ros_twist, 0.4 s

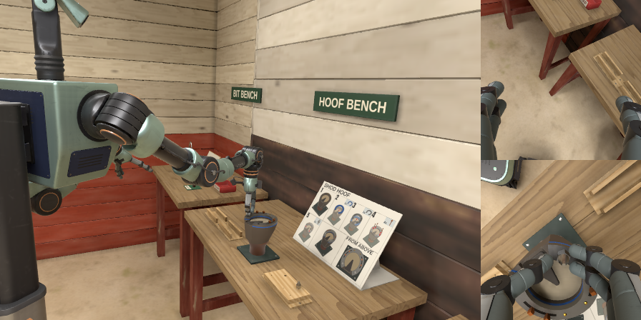R 658 -288 179, 0 0 -100, 95 32 0, 18, tips 0 -18 145, 12 17 146, -12 17 147. L 545 235 279, 67 -1 -75, 27 -93 25, 126, tips 0 75 145, 12 -74 147, -12 -74 147. Base. Camera -456 -837 675, 86 46 -22, 48 -87 4

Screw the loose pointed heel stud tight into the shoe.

right_twist: {linear: {x: 0.004, y: -0.003, z: -0.001}, angular: {x: 0.00, y: 0.01, z: 2.00}}
right_gripper: {position: 0.018}
right_thumb: {thumb_x: 0.000, thumb_y: 0.000, thumb_z: 0.000}
right_index: {index_x: 0.000, index_y: 0.000, index_z: 0.000}
right_middle: {middle_x: 0.000, middle_y: 0.000, middle_z: 0.000}
left_twist: {linear: {x: 0.000, y: 0.000, z: 0.000}, angular: {x: 0.00, y: 0.00, z: 0.00}}
left_gripper: {position: 0.126}
left_thumb: {thumb_x: 0.000, thumb_y: 0.000, thumb_z: 0.000}
left_index: {index_x: 0.000, index_y: 0.000, index_z: 0.000}
left_middle: {middle_x: 0.000, middle_y: 0.000, middle_z: 0.000}
cmd_vel: {linear: {x: 0.000, y: 0.000}, angular: {z: 0.000}}
